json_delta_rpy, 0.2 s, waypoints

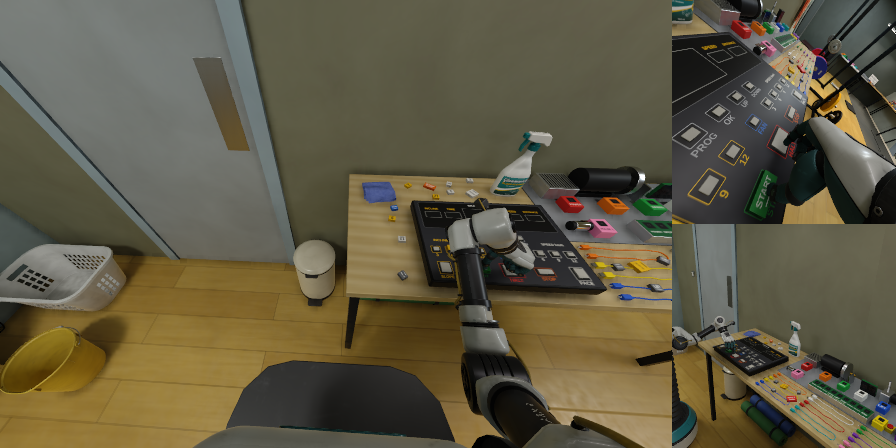R 447 -448 78, 2 -6 -100, 1 -100 6, 41, tips 14 8 124, 15 86 126, 7 44 74, -10 40 66, -21 39 60. Base. Camera 71 4 650, 67 4 -74, 5 -100 0

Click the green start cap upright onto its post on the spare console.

{"arm": {"position": {"x": -2.4, "y": 0.6, "z": -13.0}, "rotation": {"roll": -1.0, "pitch": 1.2, "yaw": -0.1}, "grip": 0.33, "thumb": {"thumb_x": 2.1, "thumb_y": 5.1, "thumb_z": 1.0}, "index": {"index_x": 0.5, "index_y": -10.0, "index_z": 0.0}, "middle": {"middle_x": 0.0, "middle_y": 0.0, "middle_z": 0.1}, "ring": {"ring_x": -0.1, "ring_y": 1.3, "ring_z": -1.1}, "little": {"little_x": 0.3, "little_y": 0.0, "little_z": 0.1}}, "base": {"forward": 0.2, "left": 0.0, "turn_left": 0.0}}
